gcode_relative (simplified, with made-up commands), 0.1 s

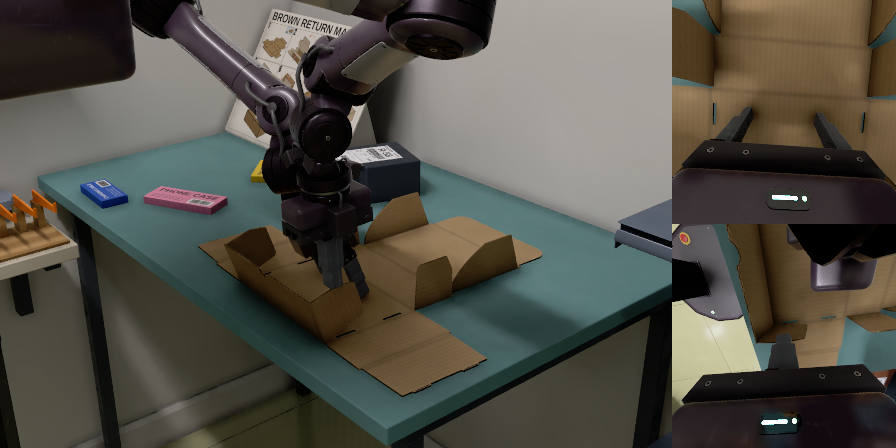R 359 -115 94, 6 -1 -100, 100 0 6, 0. L 454 6 18, 38 0 -92, 0 -100 0, 89. Base. Camera -221 -1006 635, 50 77 -40, 83 -56 -2

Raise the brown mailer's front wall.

T1 G91 G1 X1.8 Y0.0 Z-2.7 A0.0 B0.3 C-0.1 S0.3
T2 G91 G1 X0.5 Y0.8 Z1.3 A-0.1 B0.1 C0.1 S89.7
